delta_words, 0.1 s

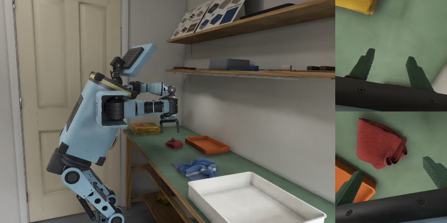R 37 434 1653, 17 99 1, -95 16 28, 110. L 40 358 1952, 2 100 -1, 92 -1 40, 58. Base. Camera 1341, 1 17 99, 100 -4 0

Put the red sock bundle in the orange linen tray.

R left 1 up 5 away 2 tipnear 1 ccw 15 tipleft 2 L right 0 B500500500
